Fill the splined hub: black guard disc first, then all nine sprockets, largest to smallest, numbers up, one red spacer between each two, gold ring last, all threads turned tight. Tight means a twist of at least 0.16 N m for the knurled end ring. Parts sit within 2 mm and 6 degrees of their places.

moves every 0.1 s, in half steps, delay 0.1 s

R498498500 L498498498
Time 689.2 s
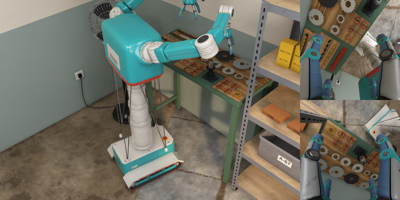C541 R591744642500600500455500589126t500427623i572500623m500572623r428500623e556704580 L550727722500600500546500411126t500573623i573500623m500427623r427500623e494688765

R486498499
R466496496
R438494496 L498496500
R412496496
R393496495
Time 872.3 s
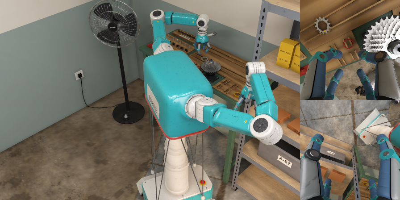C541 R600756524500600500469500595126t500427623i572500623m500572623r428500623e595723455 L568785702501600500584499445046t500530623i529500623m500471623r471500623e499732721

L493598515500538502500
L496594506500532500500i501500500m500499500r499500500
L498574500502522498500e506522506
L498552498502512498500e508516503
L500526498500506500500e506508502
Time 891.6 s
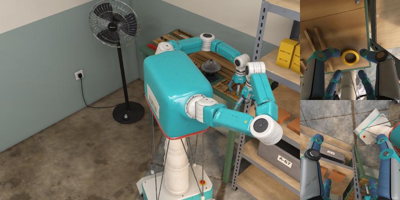C541 R600756524500600500470500595126t500427623i572500623m500572623r428500623e595723455 L615812625500600500596500472055t500534623i534500623m500466623r466500623e573758684

L498526498
L498522500
L498516500
hold
hold
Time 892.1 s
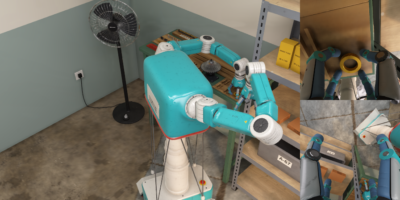C541 R600756524500600500470500595126t500427623i572500623m500572623r428500623e595723455 L615818625500600500596500472055t500534623i534500623m500466623r466500623e573761684

Lt500495500i496500500m500504500r504500500
Lt500487500i488500500m500512500r512500500
hold
Lt500494500i488500500m500511500r511500500
Lt500499499i497500500m500500499r500500499
Lt500494498i495500498m500506498r505500498
Lt500490496i490500495m500511495r511500495
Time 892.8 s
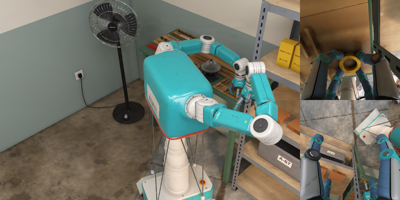C541 R600756524500600500470500595126t500427623i572500623m500572623r428500623e595723455 L615818625500600500596500472039t500526624i526500624m500473624r473500624e573761684

Lt500488495i486500494m500515494r515500494
Lt500489496
Li487500495r514500495
hold
hold
L498480500
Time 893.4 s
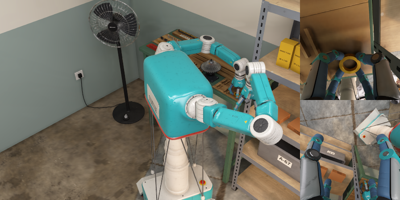C541 R600756524500600500470500595126t500427623i572500623m500572623r428500623e595723455 L615818625500600500596500472037t500524623i525500623m500474623r475500623e573761684

L498458500500496500500
L500428500500482500500
L498406500500468500500
L496392504500454500500
L489392515500444500500
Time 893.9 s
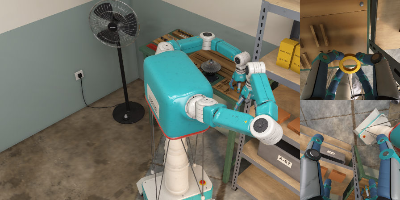C541 R600756524500600500470500595126t500427623i572500623m500572623r428500623e595723455 L615805625500600500599500484037t500524623i525500623m500474623r475500623e573755684

L473406540500434500500
L456426565500428500500
L445452582500424500500
L440470590500420500500
L436486592500416500500
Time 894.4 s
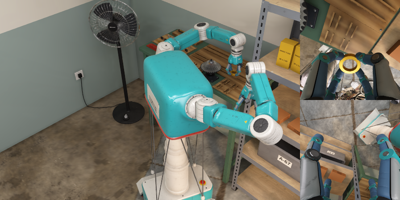C541 R600756524500600500469500595126t500427623i572500623m500572623r428500623e595723455 L607784638500600500590500543037t500524623i525500623m500474623r475500623e565743696

L436494594500416502500
L438496594500416502500
L440496590500414500500
L449498576500418500500
L458498561500422500500
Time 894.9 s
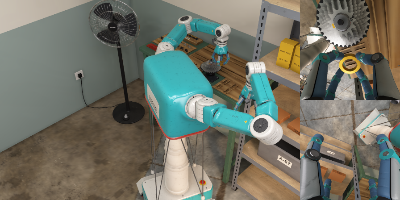C541 R600756524500600500470500595126t500427623i572500623m500572623r428500623e595723455 L589782665500600500526500597037t500524623i525500623m500474623r475500623e536740717

L469498546500426500500
L476498536500430502500
L482500527500438502500
L485504521500446500500e472490506
L489512515500462500500e476492506
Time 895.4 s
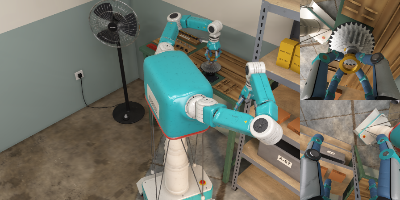C541 R600756524500600500470500595126t500427623i572500623m500572623r428500623e595723455 L582782675500600500463500593037t500524623i525500623m500474623r475500623e525737720

L493516509500476500500
L496512502
Li487499495m499515495r513499495
L500498500500500500500i487499495m499515495r513499495
Li487499495m499514495r513499495
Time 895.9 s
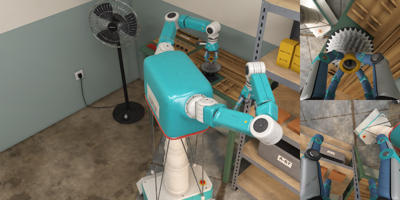C541 R600756524500600500469500595126t500427623i572500623m500572623r428500623e595723455 L581785677500600500449500586037t500524623i525500623m500474623r475500623e523737721

Li487499495m499514495r513499495
L500500498i487499495m499514495r513499496
L502502496i487499495m499514495r513499496
L502506496i487499495m499515495r513499496
L500508498i487499495m498515495r514499495
L498508500i487499495m498515495r514499495
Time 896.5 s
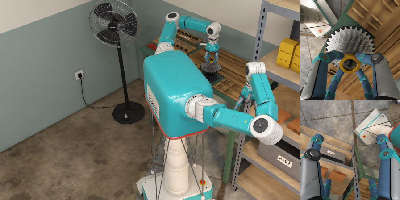C541 R600756524500600500469500595126t500427623i572500623m500572623r428500623e595723455 L582787677500600500449500586037t500524623i525500623m500474623r475500623e524738721

L498506500i487499495m498515494r514499495
L498506500i487499495m498514494r514499495
L498498500i487499495m498514494r514499495
Li488499495m498514494r514499494
Li488499495m498514495r514499495
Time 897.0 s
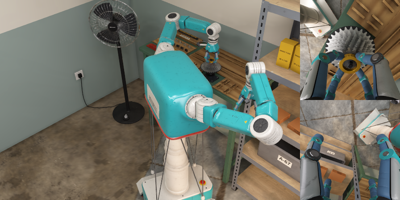C541 R600756524500600500469500595126t500427623i572500623m500572623r428500623e595723455 L582787677500600500449500586037t500524623i525500623m500474623r475500623e524738721

Li487499495m498514495r514499495
Li487499495m498514495r513499495
Li487499496m498514495r513499495
L498496500i487499496m498514495r514499495
L498490502i487499496m498514495r514499495
L498486502i487499495m498515495r514499495
Li487499495m498515495r514499495
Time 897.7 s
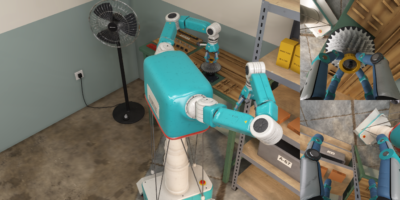C541 R600756524500600500470500595126t500427623i572500623m500572623r428500623e595723455 L581786677500600500449500586037t500524623i525500623m500474623r475500623e524737721

Li487499495m498515495r514499495
Li487499495m498515494r514499495
Li487499495m498515494r514499495
Li487499495m498515494r514499495
L498498498i487499495m498514495r514499495
L498502498i487499495m498514495r514499495
L498506498i487499495m498514495r514499495
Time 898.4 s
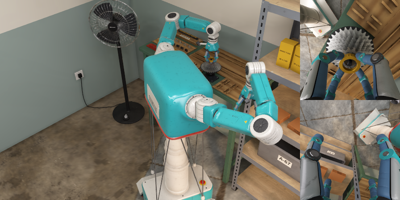C541 R600756524500600500469500595126t500427623i572500623m500572623r428500623e595723455 L581786677500600500449500586037t500524623i525500623m500474623r475500623e523737721

L498508500i487499495m498515495r514499495
L498508500i487498495m498515494r514499494
L498506500i487498495m498515494r514498495
Li487498495m498515494r514498495
Li488498495m498514495r513498495
Li488498495m498514495r514498495
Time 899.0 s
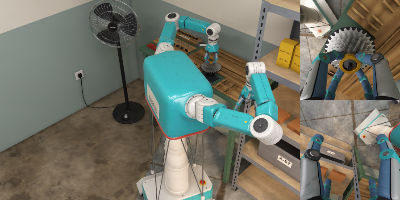C541 R600756524500600500470500595126t500427623i572500623m500572623r428500623e595723455 L581788677500600500449500586037t500524623i525500623m500474623r475500623e523738721

Li488498495m498514495r514498495
L498498500i488498496m498514495r514498495
Li488498496m498514495r514498495
Li488498496m498514495r514498495
Li488498495m498514494r514498494
Li488498495m498514494r514498494
Li488498495m498514494r514498494
Li488498496m498514495r513498495
Lt500490496i488498496m498514495r513498495
L498498500500510500500t500491496i489498496m498513495r513498495
L498500498500554500500t500492497i490498497m498512496r511498496
L500500498500596500500t500493497i491498497m498511496r510498496
L498500498500616500500i492498498m498511497r510498497
L498500498500620500500i491498497m498511496r510498496
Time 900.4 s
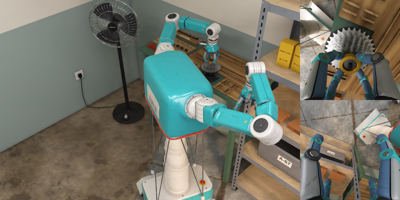C541 R600756524500600500469500595126t500427623i572500623m500572623r428500623e595723455 L581788677500600500494500600037t500525623i525500623m500474623r474500623e524739721

L498500498500622500500t500491497i490498497m498513496r513498496
L498500498500622500500i489498496m498513495r513498495
L498500498500622500500t500490497i489498496m498514495r514498495
L498500498500620500500i489498496m498513495r513499495e500502500
L498500498500620500500i490499497m498512496r512499496
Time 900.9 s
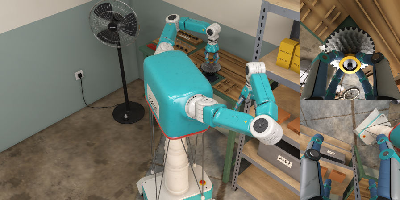C541 R600756524500600500469500595126t500427623i572500623m500572623r428500623e595723455 L581788677500600500587500550037t500525623i525500623m500475623r475500623e524741721

L498500498500622500500t500491497i490499497m498512496r511499496
L498500498500622500500t500492497i491499497m498511496r510499496
L496500500500622500500i492499497m498510497r509499497
L496500500500622500500t500493497i493499497m498509497r509499497
L498500500500620502500i493499498m498509498r508499498
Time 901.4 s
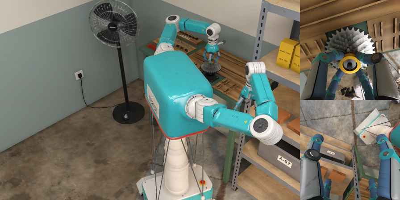C541 R600756524500600500470500595126t500427623i572500623m500572623r428500623e595723455 L581788677501600500583499445037t500525624i525500623m500474623r475500623e524743721

L498500500500620502500i493499498m498509497r509499498e502502500
L498500500500620500500t500491497i490499497m498512496r512499496
L498500500500622500500i489499496m498514495r513499495
L498500500500622500500i489499496m498513495r513499495
L498500500500620500500i489499497m498512496r511499496
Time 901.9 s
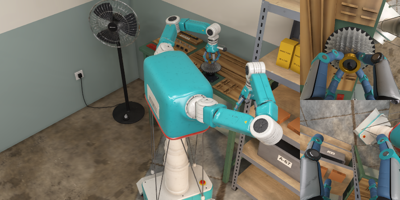C541 R600756524500600500470500595126t500427623i572500623m500572623r428500623e595723455 L581788677500600500488500401037t500525623i525500623m500474623r475500623e524744721

L498500500500620500500i490499497m498512496r511499496
L498500500500620500500i490499497m498512496r511499496
L498500500500620500500i490499497m498511496r510499496
L498500500500622500500t500492497i491499497m498511496r510499496e500502500
L498500500500622500500t500495498i494499498m498508498r507499498
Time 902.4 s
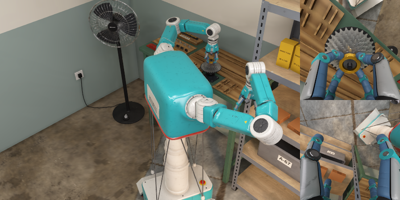C541 R600756524500600500469500595126t500427623i572500623m500572623r428500623e595723455 L581788677500600500406500466037t500524623i525500623m500474623r475500623e525746721

L498500500500620500500t500499500i498500500m500502500r502500500
L498500500500610500500t500501500i501500500m500499500r499500500
L500500500500568500500t500502500i502500500m500498500r498500500
Lt500503500i504500500m500497500r497500500
Lt500504500i504500500m500497500r497500500
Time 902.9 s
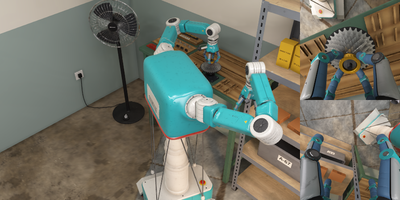C541 R600756524500600500469500595126t500427623i572500623m500572623r428500623e595723455 L581788677500600499412500548041t500527623i527500623m500472623r473500623e525747721

hold
L498496498t500503500
L498496498500490500500r499500500
L498496500500448500500
L498498500500404500500
